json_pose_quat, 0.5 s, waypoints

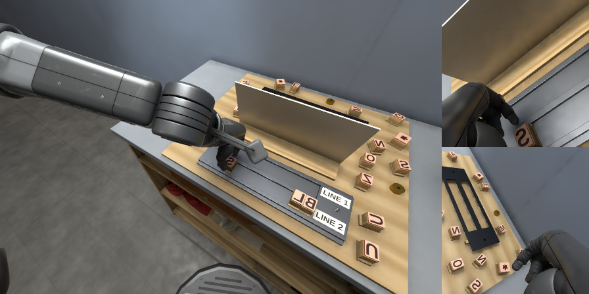R 398 -402 1106, 0 1 -100, 99 13 0, 25, tips 15 19 125, 15 74 125, 6 43 74, -10 40 66, -22 39 60. L 402 23 915, -3 1 -100, -89 45 4, 22, tips 15 -20 124, 15 -72 125, 6 -43 69, -10 -42 60, -22 -40 54. Base. Head 7 42. Camera 147 8 1271, 63 9 -77, 12 -99 -2
{"right": {"position": [0.398, -0.402, 1.106], "rotation": [0.004, -0.661, -0.750, -0.006], "gripper": 0.025, "thumb": [0.015, 0.019, 0.125], "index": [0.015, 0.074, 0.125], "middle": [0.006, 0.043, 0.074], "ring": [-0.010, 0.040, 0.066], "little": [-0.022, 0.039, 0.060]}, "left": {"position": [0.402, 0.023, 0.915], "rotation": [0.011, 0.523, -0.852, -0.015], "gripper": 0.022, "thumb": [0.015, -0.020, 0.124], "index": [0.015, -0.072, 0.125], "middle": [0.006, -0.043, 0.069], "ring": [-0.010, -0.042, 0.060], "little": [-0.022, -0.040, 0.054]}, "base": [0.000, 0.000, 0.000], "head": [0.120, 0.739]}

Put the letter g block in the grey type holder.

{"right": {"position": [0.472, -0.418, 1.106], "rotation": [0.035, -0.844, -0.532, -0.053], "ring": [-0.010, 0.041, 0.065], "little": [-0.021, 0.039, 0.059]}, "left": {"position": [0.402, 0.044, 1.022], "gripper": 0.025, "thumb": [0.016, -0.019, 0.124], "index": [0.015, -0.075, 0.125], "middle": [0.006, -0.043, 0.074], "ring": [-0.010, -0.040, 0.066], "little": [-0.022, -0.040, 0.058]}}
